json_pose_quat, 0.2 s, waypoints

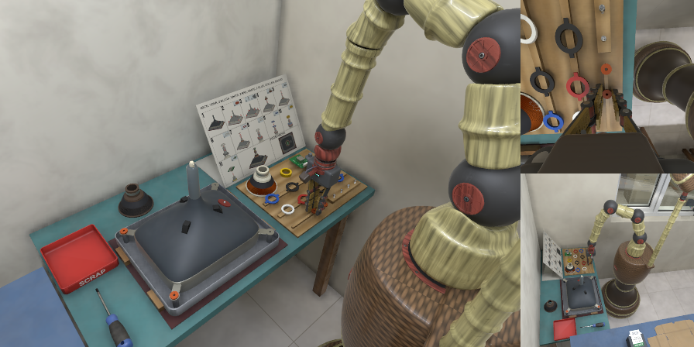R 415 -176 28, 0 0 -100, -98 18 0, 18. Base. Camera 81 609 834, 45 -63 -63, -79 -61 5
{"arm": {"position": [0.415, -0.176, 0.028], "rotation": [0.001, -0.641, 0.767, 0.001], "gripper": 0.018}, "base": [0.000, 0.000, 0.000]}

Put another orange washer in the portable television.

{"arm": {"position": [0.427, -0.171, 0.050], "rotation": [0.003, -0.631, 0.775, -0.002], "gripper": 0.016}}
